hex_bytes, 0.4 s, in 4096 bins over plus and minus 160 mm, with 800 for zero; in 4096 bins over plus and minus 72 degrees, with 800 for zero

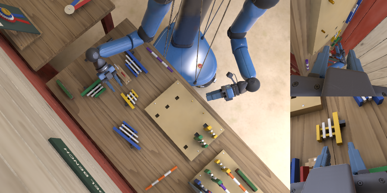R -153 1444 323, 48 64 -59, -78 0 -63, 40. L 342 1397 258, -92 32 -22, -20 -87 -44, 40. Base. Camera 1506, 0 98 18, 100 0 0

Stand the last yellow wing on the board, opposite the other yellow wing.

80D8029EF800800800937800800800800800800937800800800
